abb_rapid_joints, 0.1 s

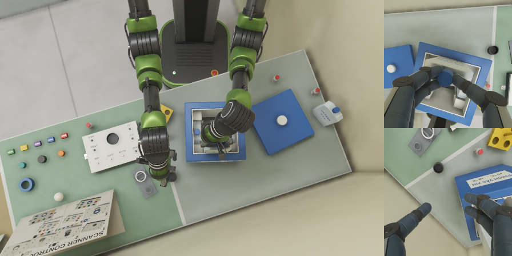R joints -9 47 64 -4 -71 -159, 786 -98 292, 2 17 -98, -99 15 0, 52, tips 0 -35 145, 12 34 146, -12 34 146. L joints -12 41 85 26 -100 119, 705 71 327, 19 16 -97, 20 -97 -12, 13, tips 0 14 143, 12 -17 148, -12 -15 146. Torso joints 686. Base. Camera 800 -25 1350, -15 1 -99, -1 100 1
T_ROB_R: MoveAbsJ [-8.7,47.5,64.4,-3.9,-71.0,-159.1], vmax, fine, tool0;
T_ROB_R: g_MoveTo 52.1;
T_ROB_R: Set_thumb [0.0,-35.4,145.1];
T_ROB_R: Set_index [11.5,33.7,146.4];
T_ROB_R: Set_middle [-11.5,33.9,146.3];
T_ROB_L: MoveAbsJ [-11.7,40.6,84.7,26.3,-99.5,118.5], vmax, fine, tool0;
T_ROB_L: g_MoveTo 12.6;
T_ROB_L: Set_thumb [0.0,13.7,142.5];
T_ROB_L: Set_index [11.5,-16.7,148.0];
T_ROB_L: Set_middle [-11.5,-15.3,146.2];
Set_torso [686.0];
Set_base [0.0,0.0,0.0];

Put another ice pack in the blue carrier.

T_ROB_R: MoveAbsJ [-8.7,47.4,64.5,-3.9,-71.0,-159.1], vmax, fine, tool0;
T_ROB_R: g_MoveTo 52.5;
T_ROB_R: Set_thumb [0.0,-35.4,145.2];
T_ROB_R: Set_index [11.5,34.9,146.2];
T_ROB_R: Set_middle [-11.5,34.7,146.3];
T_ROB_L: MoveAbsJ [-11.5,39.4,84.8,26.5,-98.1,117.9], vmax, fine, tool0;
T_ROB_L: g_MoveTo 0.0;
T_ROB_L: Set_thumb [0.0,-4.3,134.5];
T_ROB_L: Set_index [11.5,0.4,140.0];
T_ROB_L: Set_middle [-11.5,2.3,139.6];
Set_base [0.0,-0.2,0.0];
